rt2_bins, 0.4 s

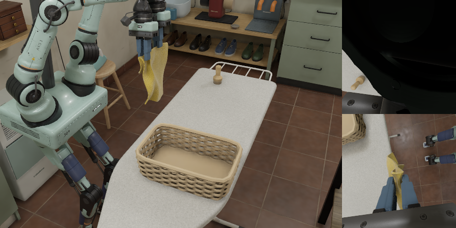R 328 56 1112, 8 -22 -97, -100 0 -8, 15. L 328 165 1117, 9 -14 -99, -100 0 -9, 4. Camera 900 -891 1632, -36 73 -58, 90 43 -2

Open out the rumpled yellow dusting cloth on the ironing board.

0 123 130 110 162 130 131 232 124 129 128 161 130 131 255
